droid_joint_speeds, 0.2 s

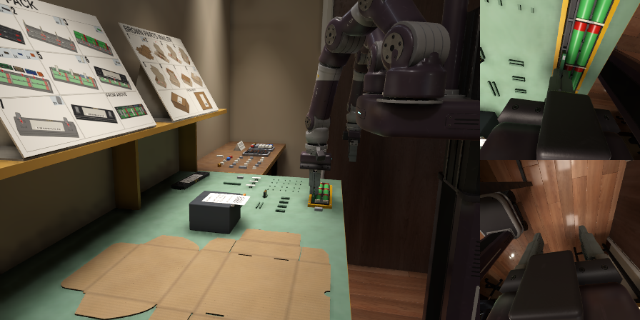R joints 83 55 40 54 0 30 -84, 115 -643 54, 0 -1 -100, 2 -100 1, 72. L joints -59 43 57 61 -1 19 -31, 258 -136 37, 0 1 -100, -100 1 0, 5. Torso joints 808. Base. Camera 226 1053 384, 23 -95 -21, -97 -23 1

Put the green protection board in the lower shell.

[0.00, 0.00, 0.00, 0.00, 0.00, 0.00, 0.00, 0.24, 0.01, 0.02, 0.00, -0.01, 0.00, 0.00, -0.01, 1.00, 0.000, 0.000, 0.000, 0.00]
